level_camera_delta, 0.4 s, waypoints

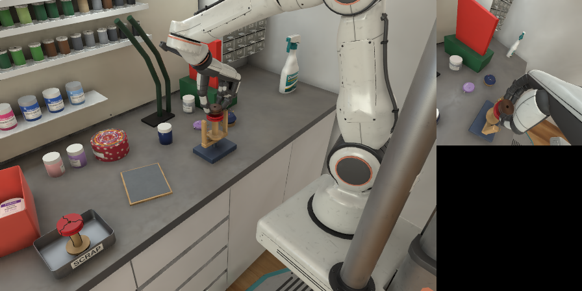R -9 502 935, -2 100 2, 70 0 72, 38, tips 23 38 176, 34 97 178, 8 96 178, -15 61 80, -31 60 72. Base. Camera 687, 0 58 82, 100 0 0

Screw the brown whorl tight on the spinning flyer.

R500501500498598500485t501527492i498486497m501487496r501500499l501500500 B500500500
